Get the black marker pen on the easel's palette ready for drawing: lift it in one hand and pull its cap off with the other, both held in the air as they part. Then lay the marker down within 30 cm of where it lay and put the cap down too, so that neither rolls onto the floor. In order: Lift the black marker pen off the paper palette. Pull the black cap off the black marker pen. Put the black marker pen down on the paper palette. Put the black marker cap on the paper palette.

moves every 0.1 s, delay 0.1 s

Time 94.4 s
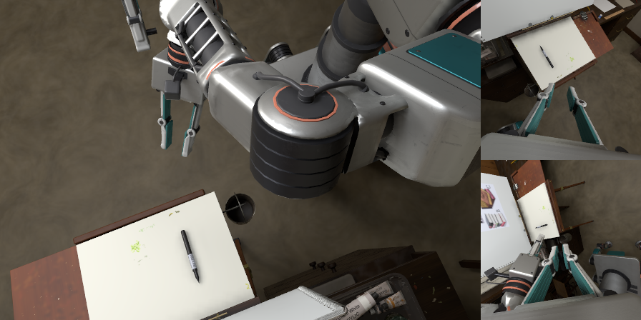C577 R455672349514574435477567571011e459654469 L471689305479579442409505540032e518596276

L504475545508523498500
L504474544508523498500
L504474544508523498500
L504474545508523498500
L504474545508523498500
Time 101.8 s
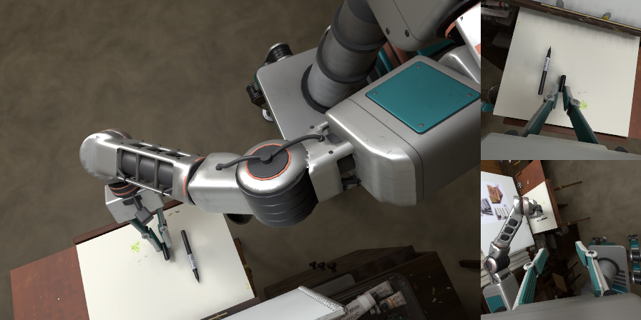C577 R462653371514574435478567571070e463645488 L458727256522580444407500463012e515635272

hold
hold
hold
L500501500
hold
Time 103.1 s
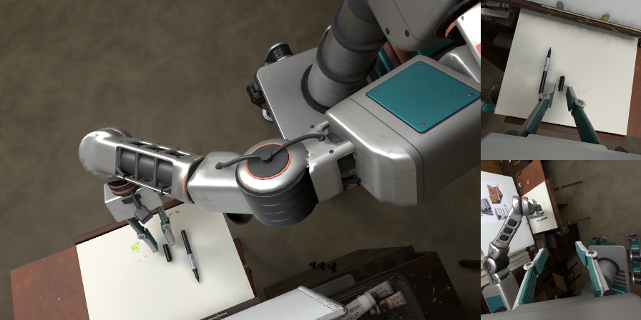C577 R462653371514574435478567571070e463645488 L457723258522580444407500464027e515632272

L489456531500500500540
L488460533
L490468529
L492478522
L495487513
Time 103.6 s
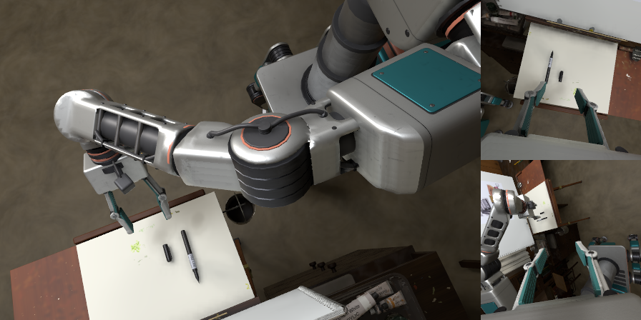C577 R462653371514574435478567571070e463645488 L453706269521580444407500464070e512621278

hold
hold
hold
hold
hold
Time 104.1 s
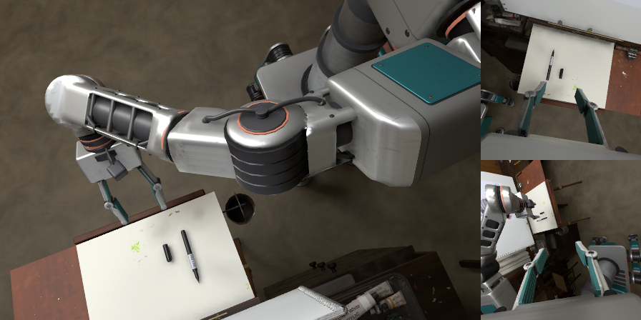C577 R462653371514574435478567571070e463645488 L452703272522580444407500464070e511620281

hold
hold
hold
hold
hold
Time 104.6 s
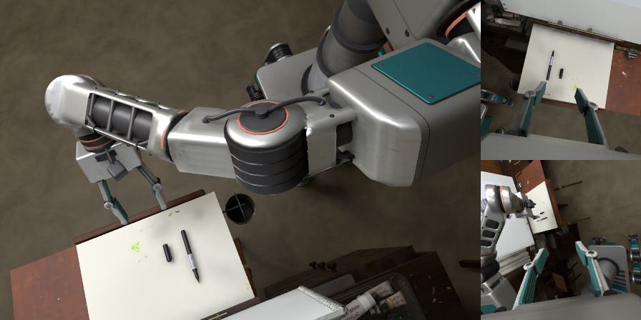C577 R462653371514574435478567571070e463645488 L452703272522580444407500464070e511620281

done
